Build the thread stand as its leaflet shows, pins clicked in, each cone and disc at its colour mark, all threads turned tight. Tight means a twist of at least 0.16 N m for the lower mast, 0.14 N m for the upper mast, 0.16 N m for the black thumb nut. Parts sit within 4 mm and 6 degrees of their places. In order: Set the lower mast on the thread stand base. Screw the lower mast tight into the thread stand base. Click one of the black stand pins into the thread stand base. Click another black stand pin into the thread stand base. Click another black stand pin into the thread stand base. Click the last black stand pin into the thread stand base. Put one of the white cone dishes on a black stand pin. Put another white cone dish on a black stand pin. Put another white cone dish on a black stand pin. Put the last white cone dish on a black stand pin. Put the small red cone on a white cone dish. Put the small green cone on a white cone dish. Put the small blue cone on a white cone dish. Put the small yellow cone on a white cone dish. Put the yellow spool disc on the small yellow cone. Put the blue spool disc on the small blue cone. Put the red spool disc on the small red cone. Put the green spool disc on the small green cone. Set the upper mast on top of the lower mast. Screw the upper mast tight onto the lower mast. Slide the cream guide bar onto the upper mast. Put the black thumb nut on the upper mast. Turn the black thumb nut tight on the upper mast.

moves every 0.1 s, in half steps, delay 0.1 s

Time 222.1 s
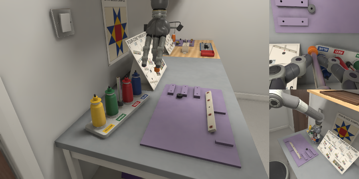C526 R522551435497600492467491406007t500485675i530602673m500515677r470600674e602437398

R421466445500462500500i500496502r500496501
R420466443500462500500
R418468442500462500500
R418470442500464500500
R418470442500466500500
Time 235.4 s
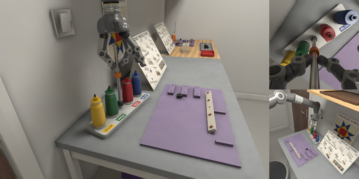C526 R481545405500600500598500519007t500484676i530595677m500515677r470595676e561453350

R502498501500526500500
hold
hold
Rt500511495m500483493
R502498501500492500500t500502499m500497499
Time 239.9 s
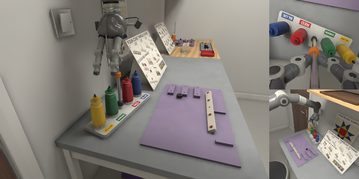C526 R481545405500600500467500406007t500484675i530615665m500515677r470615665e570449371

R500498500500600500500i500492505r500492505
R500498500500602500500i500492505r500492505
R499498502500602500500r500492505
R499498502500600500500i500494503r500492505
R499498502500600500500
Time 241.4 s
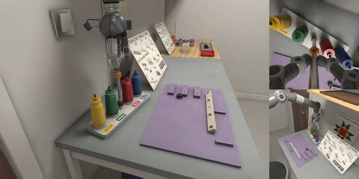C526 R481545405500600500517500598007t500484675i530595676m500514677r470595676e564450357

R502498501501606498500
R502498501501606498500
R502498501500604500500
R502498501500606500500
R502498501500606500500
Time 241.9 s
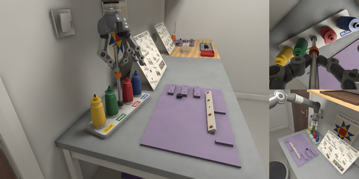C526 R481545405500600499593500537007t500483675i530595676m500514677r470595677e562452352

R502498501502584501500
R502498501502542501500
hold
hold
Rt500514494m500479490
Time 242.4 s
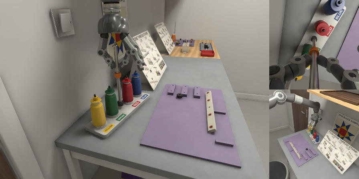C526 R482545405500600500599500488007t500484675i530595676m500514677r470595677e560454349

R500498500500492500500t500505498m500492497e496506500
R502498501500454500500t500499500m500501500e498500504
R502498501500414500500t500498500m500502500
R502500501500398500500t500498500m500502500
R500500500500396500500
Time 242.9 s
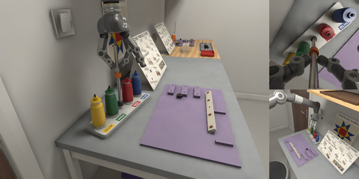C526 R482545405500600500595500532012t500481675i530595676m500516677r470595677e561453350

R501500498500394500500
R500500500500394500500
R500500500498394499500
R500500500498396499500t500500499
R500500500500394500500
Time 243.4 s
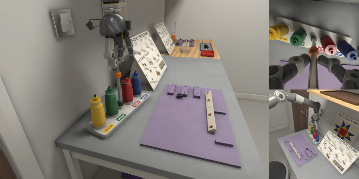C526 R482545405500600500522500597014t500480675i530595676m500517678r470595677e563451355

R502498501500394500500t500501499
R500498500500394500500
R500500500500396500500
R500500500500396500500
R500500500498396499500
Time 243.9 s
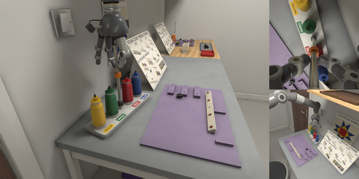C526 R481545405500600501429500570013t500480675i530595676m500517678r470595677e566449360

R500500500498396499500
R500500500500398500500
R500500500500400500500
R501500498500400500500
R502500501500400500500
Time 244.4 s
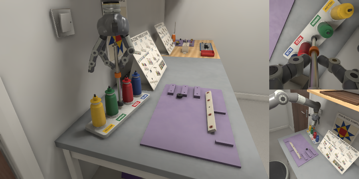C526 R481545405500600500402500479013t500480675i530595676m500517678r470595677e568449365

R500498500500400500500
R500500500500400500500
R500500500500400500500
R500500500500400500500
R502500501500400500500
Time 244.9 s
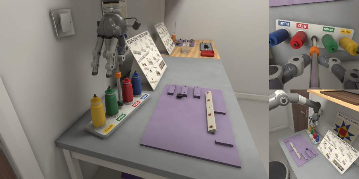C526 R481545405500600500463500407013t500481674i530595676m500518678r470595677e570449370

R501500498500400500500
R500500500500416500500
R500500500500456500500
R500500500500488500500
hold
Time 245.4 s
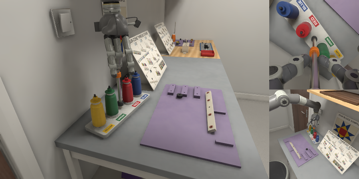C526 R482545405500600500530500405014t500481674i530595676m500518678r470595677e571449373

hold
Rt500502501i500530480m500496500r500530480
R500500500500502500500
Ri500525483m500501500
R500500500500502500500t500499501m500499500
Rt500505498i500499501m500488496r500499501
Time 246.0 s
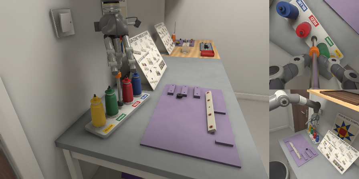C526 R482545405500600500529500404012t500482675i530622659m500517678r470622659e571449373

R500500500500510500500t500512495i500493506m500477490r500493506
R500500500500544500500t500517492i500493506m500472486
R499500502500580500500i500492506m500474487r500492506
R499498502500598500500t500517492i500492506m500473487r500492506
R499498502500602500500t500517493i500492506r500492506
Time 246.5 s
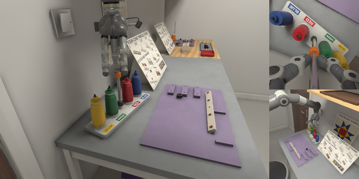C526 R482545404500600500496500400008t500483675i530617663m500514677r470617663e570449371

R499498502500600500500i500492505r500492505
R499498502500600500500i500492505r500492505
R501498503502600501500i500492505r500492505
R501498503503600499500i500492505r500492505
R501498503500600500500
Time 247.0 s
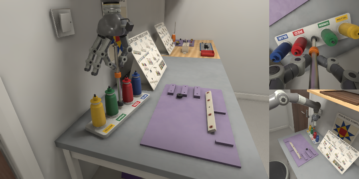C526 R481545404500600500415500447007t500483675i530605671m500514677r470605671e569448367

R501498503500600500500
R501498503500600500500
R501498503500600500500
R501498503500602500500
R501498503500602500500
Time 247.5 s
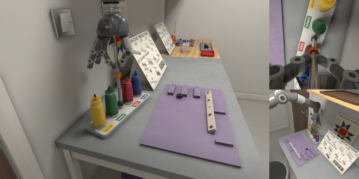C526 R481545404500600500408500540007t500483675i530600675m500514677r470599675e567449363

R502498501500604500500
R502498501500606500500
R502498501500606500500
R502498501500606500500
R502498501500604500500
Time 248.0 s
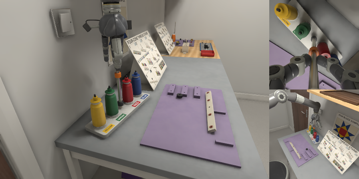C526 R481545405500600500485500599007t500483675i530600675m500514677r470599675e564449358

R502498501500604500500
R502498501500606500500
R502498501500606500500
R502498501500606500500
R500498500500604500500
